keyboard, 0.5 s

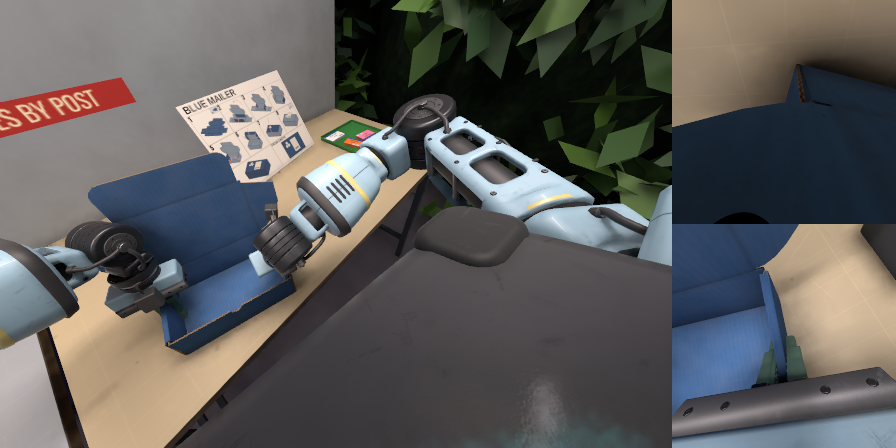R -143 467 304, -28 86 42, 83 0 55, 8. L -342 490 179, 11 98 -18, 83 0 55, 9. Base. Head -40 48. Camera 507, 0 74 67, 100 0 0

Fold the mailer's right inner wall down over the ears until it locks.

R> f12 x1 L> x9
